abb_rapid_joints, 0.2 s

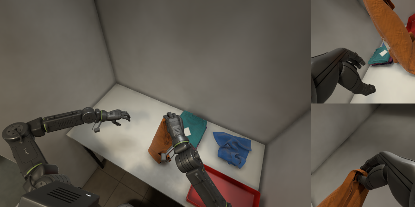R joints 67 37 -51 119 42 -36 36, 531 22 462, 52 63 -58, 37 44 82, 0, tips 14 38 102, 19 50 106, 3 48 105, -11 42 102, -23 44 92. L joints 109 87 -120 118 109 -20 -26, 495 282 252, 33 -27 -91, -70 57 -42, 52, tips 12 -7 105, 18 -72 105, 3 -72 105, -11 -72 102, -23 -71 93. Torso joints 763. Base. Camera 184 -170 1069, 51 36 -78, 57 -82 -1
T_ROB_R: MoveAbsJ [67.2,37.0,-50.5,119.0,42.3,-36.1,36.1], vmax, fine, tool0;
T_ROB_R: g_MoveTo 0.0;
T_ROB_R: Set_thumb [14.3,37.9,101.5];
T_ROB_R: Set_index [18.7,49.5,105.7];
T_ROB_R: Set_middle [2.9,48.4,105.2];
T_ROB_R: Set_ring [-11.0,42.3,102.1];
T_ROB_R: Set_little [-23.4,44.1,92.0];
T_ROB_L: MoveAbsJ [109.3,87.0,-119.8,117.7,109.0,-19.9,-25.9], vmax, fine, tool0;
T_ROB_L: g_MoveTo 51.9;
T_ROB_L: Set_thumb [12.4,-7.3,104.8];
T_ROB_L: Set_index [17.5,-71.8,105.5];
T_ROB_L: Set_middle [3.2,-71.9,105.1];
T_ROB_L: Set_ring [-10.7,-72.1,102.2];
T_ROB_L: Set_little [-22.6,-70.6,92.9];
Set_torso [763.3];
Set_base [0.0,0.0,0.0];

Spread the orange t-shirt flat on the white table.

T_ROB_R: Set_thumb [15.2,50.5,95.4];
T_ROB_R: Set_index [17.2,36.2,100.4];
T_ROB_R: Set_middle [3.7,42.8,102.7];
T_ROB_R: Set_ring [-11.0,42.1,102.1];
T_ROB_L: MoveAbsJ [109.3,87.0,-119.8,117.7,108.9,-19.9,-25.8], vmax, fine, tool0;
T_ROB_L: g_MoveTo 52.2;
T_ROB_L: Set_thumb [12.6,-6.7,104.8];
T_ROB_L: Set_index [17.5,-72.0,105.5];
T_ROB_L: Set_middle [3.2,-72.6,105.0];
T_ROB_L: Set_ring [-10.7,-72.2,102.2];
T_ROB_L: Set_little [-23.4,-73.8,91.8];
Set_base [-0.1,0.0,0.0];
